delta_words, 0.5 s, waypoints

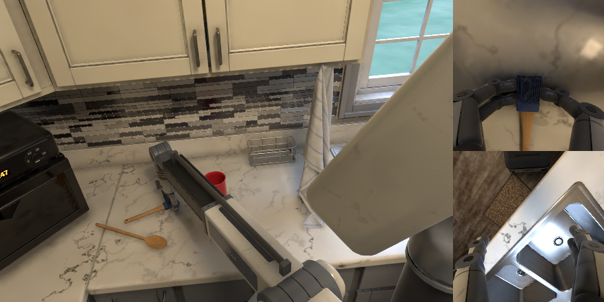R 639 698 693, 0 100 0, -76 0 66, 126, tips 0 -75 146, 12 74 147, -12 74 147. L -266 871 907, 0 100 0, 45 0 -89, 31, tips 0 24 129, 12 -23 130, -12 -23 130. Camera 870, -4 57 82, 100 7 0

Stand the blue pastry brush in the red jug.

R right 0 L right 14 up 55 away 3 tipaway 2 ccw 3 tipright 7 close 15t500488495i500510497m500510497
